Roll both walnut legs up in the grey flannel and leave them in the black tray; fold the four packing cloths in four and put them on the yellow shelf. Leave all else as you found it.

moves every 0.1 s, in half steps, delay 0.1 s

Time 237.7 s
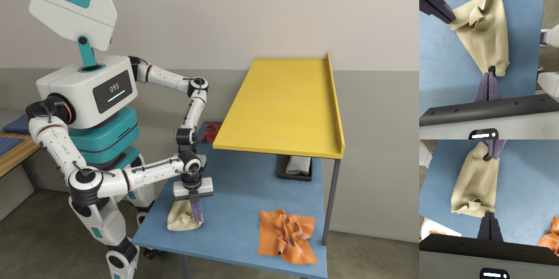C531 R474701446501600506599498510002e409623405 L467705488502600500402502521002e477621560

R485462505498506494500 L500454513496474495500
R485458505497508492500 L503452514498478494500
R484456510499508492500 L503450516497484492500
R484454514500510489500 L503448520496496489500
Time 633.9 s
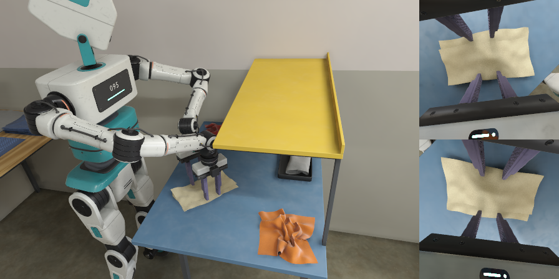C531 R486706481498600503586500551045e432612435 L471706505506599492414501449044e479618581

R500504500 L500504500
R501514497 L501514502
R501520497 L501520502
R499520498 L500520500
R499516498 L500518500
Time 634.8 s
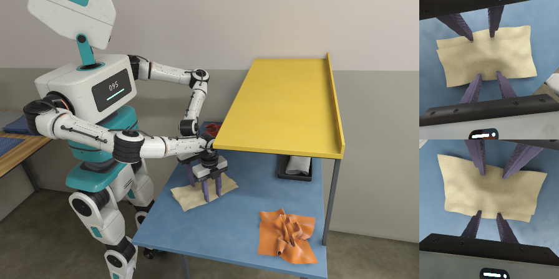C531 R486709480498600502586500551045e432614436 L471709505505599491414500449046e478620582

R499510498 L500510500500500500497
R499510498502500499497 L500510500500500500494
hold
R499508498
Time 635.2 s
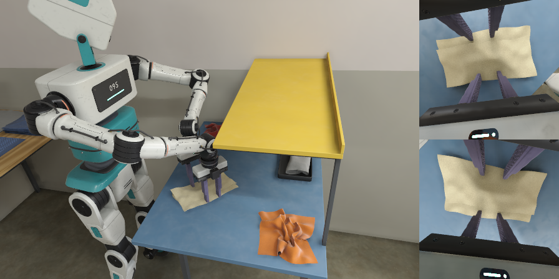C531 R486709480499600503586500551045e432614436 L471709505505599491414500449046e478620582

R500508500500500500497 L500512500
hold
R502510499 L501510502
R500510500503498501497 L501510502502498499495
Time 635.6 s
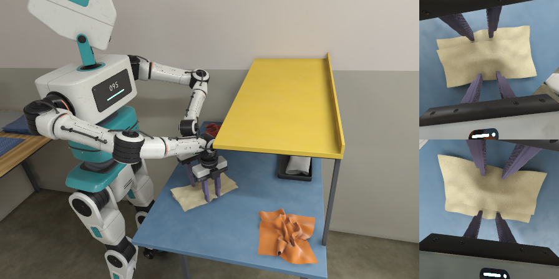C531 R486709480498600502586500551039e432614436 L471709504505599491414500450041e478620582

hold
R500510500500500500500 L501512502500500500500
hold
R500510500500500500495 L503510501500500500496
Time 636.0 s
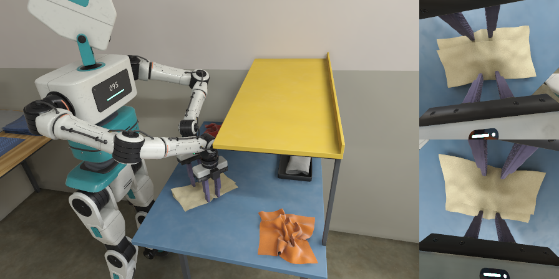C531 R486709480498600503586500551036e432614436 L471709504505599491414500449036e478620581

hold
R499512498 L501510504502500499497
hold
R499510498500500500495 L501512504500500500497
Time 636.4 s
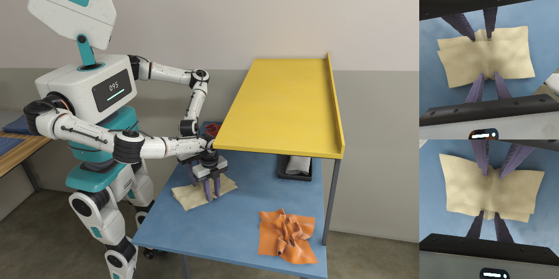C531 R487709480498600503586500551032e432614436 L471709504505599491414500449030e478620581

hold
hold
R499512498 L501510504502500499497
R499512498503500501495 L501510504502500499494
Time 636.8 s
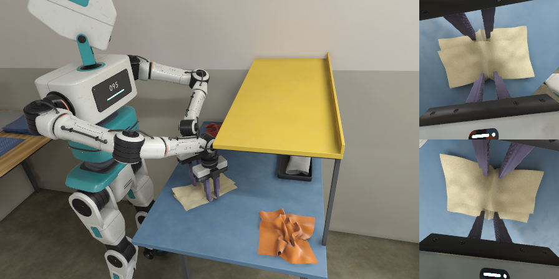C531 R487709480499600502586500551027e432614436 L471709504505599491414500449027e478620582

hold
hold
hold
R497510499500500500495 L503512503502500499495
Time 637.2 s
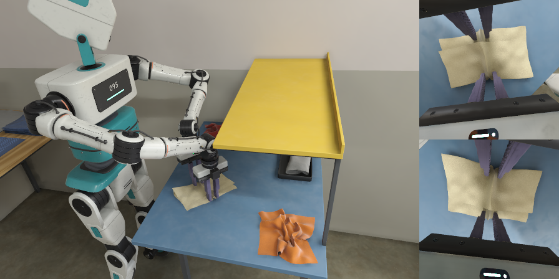C531 R487709480498600503586500551022e432614436 L471709504505599491414500449022e478620582

hold
R500512500
L501510504
R498512501500500500495 L501510504500500500495
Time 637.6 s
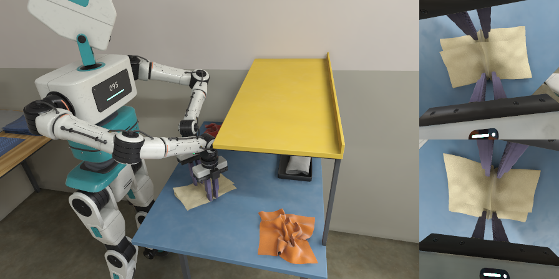C531 R487709480499600503586500551017e432614436 L471709504505599491414500449017e478620581

hold
hold
R500510500
R500510500501500502494 L503510503502500499494
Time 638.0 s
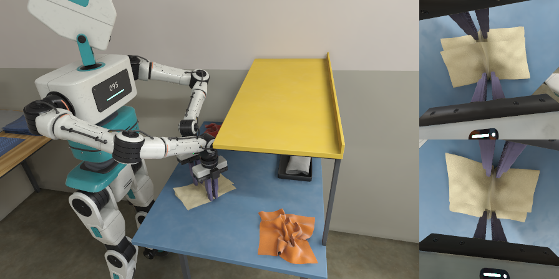C531 R487709480499600502586500551013e432614436 L471709504505599491414500450013e478620582

R498510501501500502494 L503512503502500499494
L503510501500498500495
hold
R498512501
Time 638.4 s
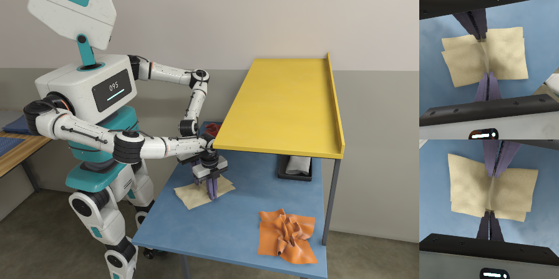C531 R487709480498600502586500551004e432614436 L471709504505599491414500449004e478620582

hold
hold
R498510501
L501510502
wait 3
R500512500
hold
hold
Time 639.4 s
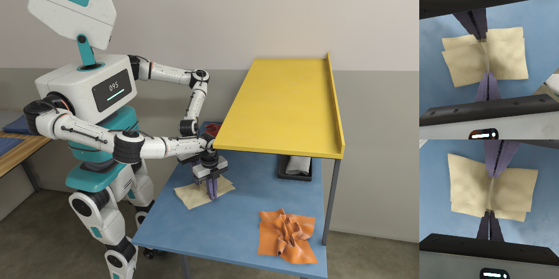C531 R487709480498600502586500551004e432614436 L471709504505599491414500449002e478620582

R498510501
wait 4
R498512501
hold
L501512502
hold
L501510502
hold
R498510501
hold
hold
hold
R500512500
hold
hold
R498510501 L501512502
hold
hold
R500512500 L501510502
hold
hold
hold
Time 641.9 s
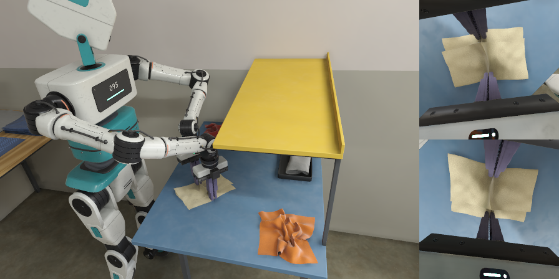C531 R487709480498600502586500551004e432614436 L471709504505599491414500449002e478620582

hold
R498510501
hold
hold
R500512500
hold
hold
L501512502
hold
hold
L501510502
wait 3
R498510501
R498508501 L501508502
R500506500 L501506502
R500502500 L501502502
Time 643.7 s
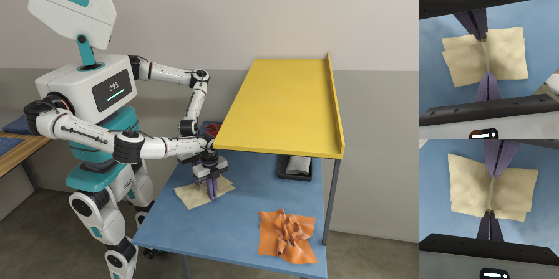C531 R487709480498600502586500551004e432614436 L471709504505599491414500449002e478620582

R498496501502500499495 L501496502
R500490500 L501490502
R500482500 L500482500
R500476500500498500500 L502476499
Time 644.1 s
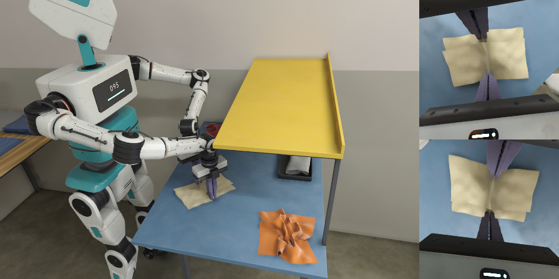C531 R486708480498600503586500551003e432614435 L471708505505599491414500449002e478619582

R499472498 L502472499
R497470499501498502500 L502470499502498499500
R498466501 L500468500
R498464501 L502466499
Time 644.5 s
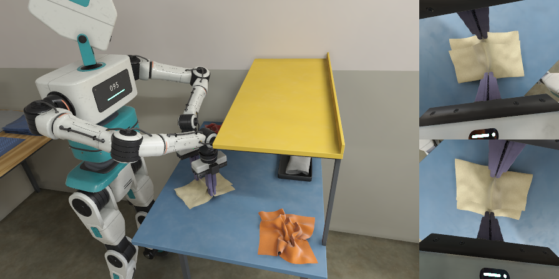C531 R486702480498600503585500552003e432610433 L471702505506599491414500448002e479617583

R496464499 L501464502
R498464501 L498464501
R498460501503498501500e499474492 L498462501
R498460501 L496460501
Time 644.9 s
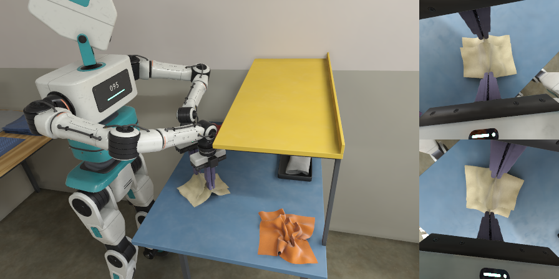C531 R486695480498600504585500552003e432606431 L471695505506599492415501448002e480613583

R498460501 L496458501
R496460501501502502500 L498458501e504474501
R496460499503504501500 L498460501502502499500e504472499
R496460499504506499500 L501462502501506497500
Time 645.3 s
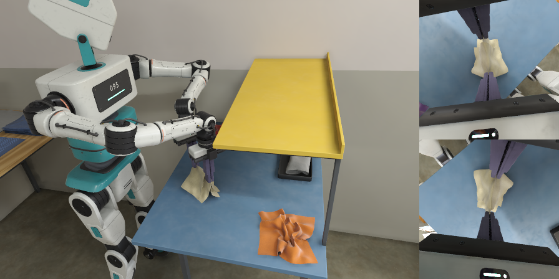C531 R485685480498600505585500552003e431601429 L471684505506599491415501448002e481608584

R494460500503510497500 L501462502502510495500
R491462499505512496500 L501462504504512494500
R493464498505510496500 L501464502503510497500
R493470498503508497500 L503470501503508497500
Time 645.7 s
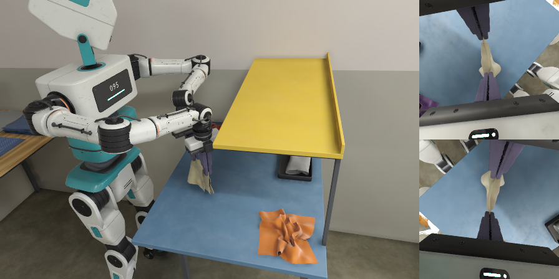C531 R484676480500600508588496547003e429597424 L471676506508599493411504454002e481603584

R493478498501506497500 L501478504503506497500
R496484499501504497500 L501484502501506497500
R498492501502502499500
R500498500
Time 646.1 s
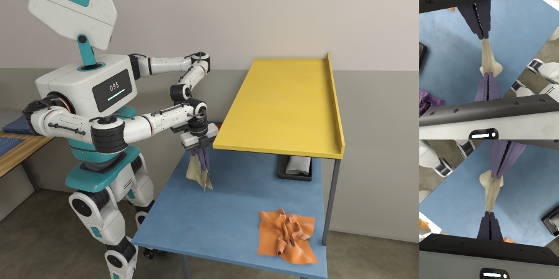C531 R483671480503599509590493542003e427594421 L471671506510599494409507458002e482600583

hold
L500500500
hold
hold
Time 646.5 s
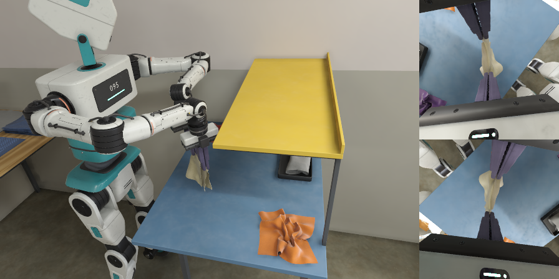C531 R483670480503599510590493542003e427594421 L471670506510599494409507459002e482600583

hold
hold
hold
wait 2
R495494498501506497500e495488491 L500494500501504496500
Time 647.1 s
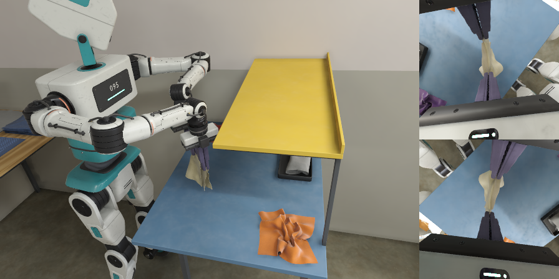C531 R483670480503599510590493542003e427594421 L471670506510599494409507459002e482600583

R490486495502512495500 L502486499502510493500
R484476491504516492500 L501476497501516491500
R482470490506520492500 L502470495501520491500
R481466488505522490500 L504466492502524489500
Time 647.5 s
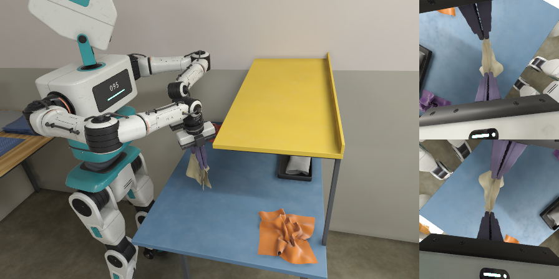C531 R480668479508599511593489535003e424591417 L471667506514599493407511465002e482598583

R480462486505524490500 L503462490502526487500
R480460486505526490500 L503460490502526487500
R483460483505526490500 L505460490502524487500
R485460482504524488500 L504460488502522487500e499466492
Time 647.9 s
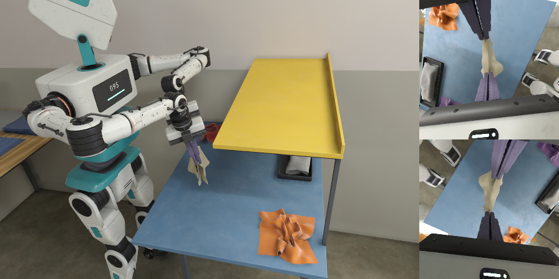C531 R476659476518598513596480517003e417587409 L472659504522597491403520483002e482593581

R487458481502520489500e467474473 L503458484500520489500
R487456481501518491500e472472480 L504456482499520490500
R489456481501516491500e473474482 L506456481499518490500
R489456481500516489500 L508456480499518490500
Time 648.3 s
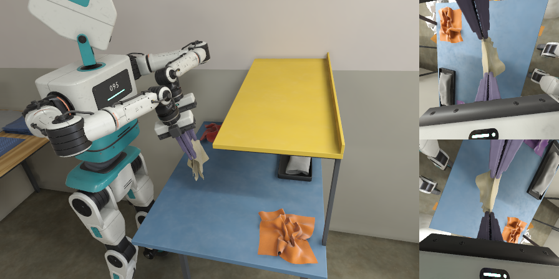C531 R473650472528595511596471501003e410582403 L473650501528595487404528499002e482587579

R488454479500516489500 L509454476498518488500
R490454478503516490500 L509454476498516488500
R492454477503516490500 L509454476499516490500
R494456477501514491500 L508456474499516490500
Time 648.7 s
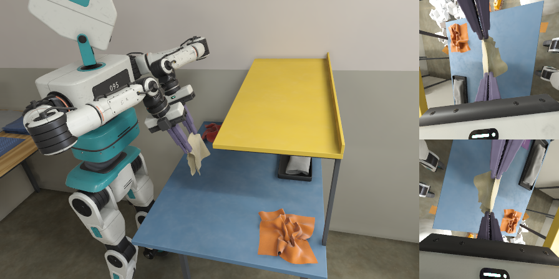C531 R471640467537592508592464489003e404578399 L475640496534592482407536510002e481582577

R497456473499512492500 L507456472499512490500
R498458469497510492500 L508458470499508492500
R500460468497506492500 L509458465497506492500
R503462465497504492500 L508460463497506492500
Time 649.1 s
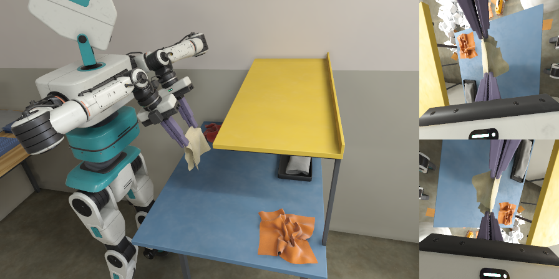C531 R470632462543590505589458481003e398575396 L476632491538590478411542518002e480577573

R506460464500504494500 L508460463497506492500
R508460468500506494500e474486492 L510460469497504492500
R508458474497506492500 L512458473497504492500
R509456484497504491500 L510456482497504492500
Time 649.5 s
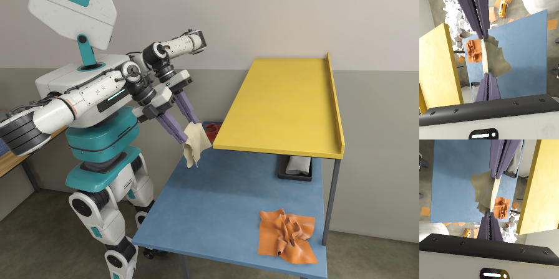C531 R471623455548588503586454478003e392573394 L478623483541588475414547521002e479573568

R512452492497502491500 L511454490497502491500
R511448496497502491500 L513448495499502490500
R510442499497502491500 L512442498499500490500
R509438497499500490500 L509438497497500491500e485464501
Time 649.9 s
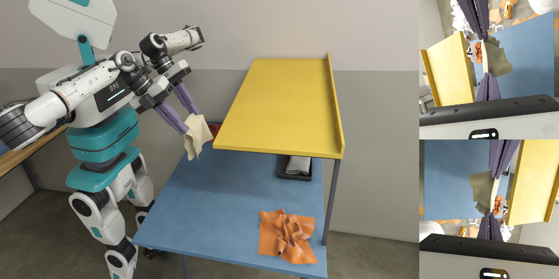C531 R473611452554584499582447477003e390569395 L481611479547584473418553522002e477568566

R509436497499500490500 L509436497496500489500
R509436497496500489500 L508434497498500488500
R510436499496500489500e496474512 L508436499499500490500
R510440499498500488500e493476509 L510440499497500491500
